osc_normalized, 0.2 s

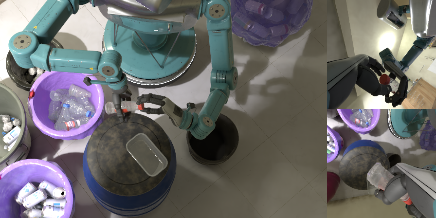R 602 -30 803, 87 20 -45, -49 28 -83, 2, tips 15 32 121, 21 56 122, 5 42 121. L 559 29 845, 0 -97 -23, 19 23 -95, 40, tips 15 -19 125, 24 -74 125, 6 -74 125. Camera 1076 81 2366, -32 1 -95, -11 99 5

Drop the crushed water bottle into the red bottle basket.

[0.000, 0.000, 0.000, 0.000, 0.000, 0.000, 1.00, 0.000, 0.000, 0.000, 0.000, 0.000, 0.000, 0.000, 0.000, 0.000, -0.002, 0.001, 0.003, 0.059, -0.482, -0.105, 0.16, 0.000, 0.000, 0.000, 0.000, 0.000, 0.000, 0.000, 0.000, 0.000]
